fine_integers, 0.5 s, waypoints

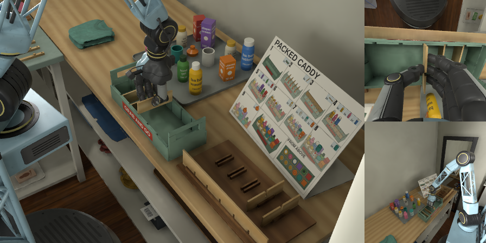R 480 -111 895, -1 14 -99, 19 97 13, 0, tips 0 -12 175, 30 9 178, 0 10 178, -30 10 178. Base. Camera -224 -967 1778, 52 53 -67, 72 -70 0
48044,-11079,89540,-2976,-30945,-2128,0,0,-1247,17514,3034,934,17792,0,958,17810,-3034,1007,17763,0,0,0

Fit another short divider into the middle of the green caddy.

47936,-11052,88563,-2968,-31343,-2132,49,0,1029,16326,3034,-311,17272,0,-431,17215,-3034,-171,17198,1,-1,0
